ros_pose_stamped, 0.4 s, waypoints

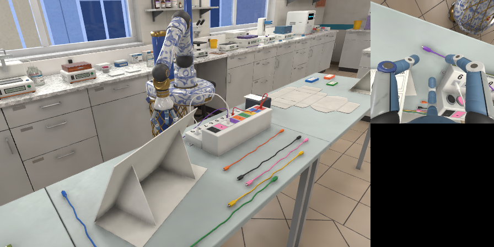R 369 -399 106, 0 2 -100, 23 97 2, 62, tips 0 -39 146, 34 19 147, -34 19 147. Base. Camera 1217 -991 593, -69 58 -42, 66 75 -4
pose: {position: {x: 0.3688, y: -0.3986, z: 0.1058}, orientation: {x: -0.116, y: -0.993, z: -0.009, w: 0.001}}
gripper: {position: 0.0617}
thumb: {thumb_x: 0.0000, thumb_y: -0.0386, thumb_z: 0.1465}
index: {index_x: 0.0337, index_y: 0.0193, index_z: 0.1467}
middle: {middle_x: -0.0339, middle_y: 0.0193, middle_z: 0.1465}
base: {forward: 0.0000, left: 0.0000, turn_left: 0.000}

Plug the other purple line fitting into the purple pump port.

pose: {position: {x: 0.3692, y: -0.3996, z: 0.0489}, orientation: {x: -0.097, y: -0.995, z: -0.006, w: -0.002}}
gripper: {position: 0.0619}
thumb: {thumb_x: 0.0000, thumb_y: -0.0394, thumb_z: 0.1464}
index: {index_x: 0.0337, index_y: 0.0197, index_z: 0.1466}
middle: {middle_x: -0.0341, middle_y: 0.0194, middle_z: 0.1466}
base: {forward: 0.0000, left: 0.0001, turn_left: 0.000}
